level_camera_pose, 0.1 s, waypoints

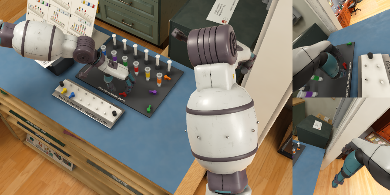R 201 697 546, 0 100 0, 76 0 65, 119, tips 21 -14 152, 30 130 154, 6 130 155. L -131 1131 839, 3 100 0, -100 3 4, 39, tips 21 -28 154, 33 -87 155, 9 -88 154. Base. Camera 1189, -1 82 57, 100 2 0
R550674386500600500576500565119t500500500i500500500m500500500 L467783460503600500400503504039t500500500i500500500m500500500 B500500500

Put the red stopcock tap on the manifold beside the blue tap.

Lt500499500
